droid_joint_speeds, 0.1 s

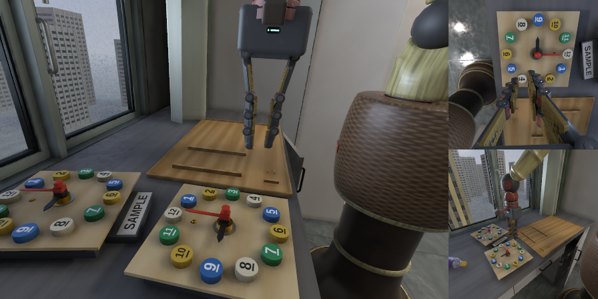R joints -55 18 31 86 0 44 130, 375 486 216, 0 1 -100, 97 25 0, 18. Torso joints 263. Base. Camera 300 835 334, 34 -86 -39, -92 -38 5

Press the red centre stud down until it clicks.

[-0.01, -0.37, 0.05, 0.36, 0.01, -0.04, 0.00, 0.60, 0.000, 0.000, 0.000, 0.00]
